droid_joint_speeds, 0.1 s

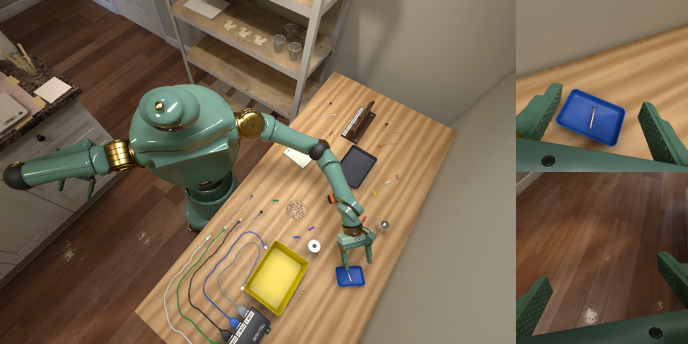R joints 167 81 66 124 -9 -146 47, 34 -565 52, 67 -54 -51, -50 -83 23, 110. L joints 54 58 -29 83 -137 57 -7, 688 470 139, 82 -5 -57, -6 -100 0, 80. Torso joints 239. Base. Camera 671 83 1108, -41 14 -90, 31 95 1

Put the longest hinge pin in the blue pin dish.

done
